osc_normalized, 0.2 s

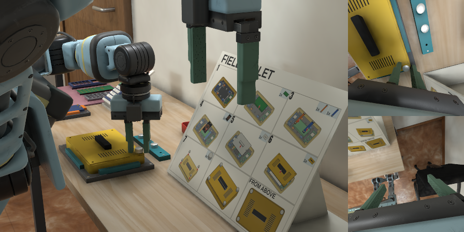R 365 -404 1101, -1 -1 -100, 0 -100 1, 110. L 463 157 811, -1 0 -100, 86 -51 -1, 25. Base. Camera 21 -1011 1283, 40 87 -31, 90 -43 -3

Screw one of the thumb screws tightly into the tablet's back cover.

[0.000, 0.000, 0.000, 0.000, 0.000, 0.000, -1.00, -0.001, -0.001, -0.002, 0.012, -0.006, 0.332, 0.83, 0.000, 0.000, 0.000]
